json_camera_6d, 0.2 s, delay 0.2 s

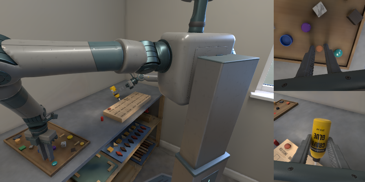R -184 11 1197, -86 51 2, -6 -13 99, 42. L -443 334 697, -2 92 40, 98 10 -17, 25. Base. Camera 614, 2 -92 -40
{"right": {"position": [-0.184, 0.011, 1.197], "rotation": [-0.508, -0.849, -0.145, -0.058, -0.134, 0.989], "gripper": 0.042}, "left": {"position": [-0.443, 0.334, 0.697], "rotation": [0.196, -0.387, 0.901, 0.980, 0.099, -0.170], "gripper": 0.025}, "base": [0.000, 0.000, 0.000]}

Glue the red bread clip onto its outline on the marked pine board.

{"right": {"position": [-0.184, 0.010, 1.197], "rotation": [-0.507, -0.850, -0.144, -0.058, -0.134, 0.989], "gripper": 0.038}, "left": {"position": [-0.443, 0.336, 0.698], "rotation": [0.195, -0.387, 0.901, 0.980, 0.098, -0.170], "gripper": 0.016}, "base": [0.000, 0.000, 0.000]}
